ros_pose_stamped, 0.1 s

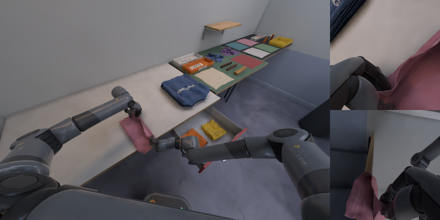R 410 125 825, 47 78 -41, -69 62 37, 0, tips 11 44 122, 24 48 124, 6 54 128, -13 48 121. L 576 299 824, -15 33 -93, -67 66 34, 24, tips 17 -26 124, 25 -67 124, 6 -67 125, -14 -67 121. Base. Head 9 49. Camera 127 12 1437, 65 10 -75, 15 -99 0
right_pose: {position: {x: 0.4104, y: 0.1248, z: 0.8254}, orientation: {x: -0.251, y: 0.802, z: 0.357, w: 0.407}}
right_gripper: {position: 0.0000}
right_thumb: {thumb_x: 0.0113, thumb_y: 0.0443, thumb_z: 0.1224}
right_index: {index_x: 0.0236, index_y: 0.0483, index_z: 0.1242}
right_middle: {middle_x: 0.0056, middle_y: 0.0542, middle_z: 0.1277}
right_ring: {ring_x: -0.0126, ring_y: 0.0476, ring_z: 0.1210}
left_pose: {position: {x: 0.5760, y: 0.2988, z: 0.8236}, orientation: {x: 0.371, y: -0.911, z: -0.182, w: 0.006}}
left_gripper: {position: 0.0244}
left_thumb: {thumb_x: 0.0168, thumb_y: -0.0263, thumb_z: 0.1236}
left_index: {index_x: 0.0253, index_y: -0.0669, index_z: 0.1243}
left_middle: {middle_x: 0.0056, middle_y: -0.0675, middle_z: 0.1248}
left_ring: {ring_x: -0.0144, ring_y: -0.0674, ring_z: 0.1212}
base: {forward: 0.0000, left: 0.0000, turn_left: 0.000}
head: {pan: 0.150, tilt: 0.849}

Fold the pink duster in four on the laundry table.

right_pose: {position: {x: 0.4105, y: 0.1248, z: 0.8253}, orientation: {x: -0.252, y: 0.802, z: 0.358, w: 0.407}}
right_thumb: {thumb_x: 0.0231, thumb_y: 0.0798, thumb_z: 0.1019}
right_index: {index_x: 0.0217, index_y: 0.0267, index_z: 0.1127}
right_middle: {middle_x: 0.0056, middle_y: 0.0355, middle_z: 0.1176}
right_ring: {ring_x: -0.0131, ring_y: 0.0483, ring_z: 0.1210}
left_pose: {position: {x: 0.5809, y: 0.3041, z: 0.8235}, orientation: {x: 0.371, y: -0.911, z: -0.182, w: 0.006}}
left_gripper: {position: 0.0249}
left_thumb: {thumb_x: 0.0169, thumb_y: -0.0262, thumb_z: 0.1236}
left_index: {index_x: 0.0250, index_y: -0.0673, index_z: 0.1244}
left_middle: {middle_x: 0.0056, middle_y: -0.0679, middle_z: 0.1243}
left_ring: {ring_x: -0.0149, ring_y: -0.0675, ring_z: 0.1212}
base: {forward: -0.0002, left: 0.0000, turn_left: 0.000}
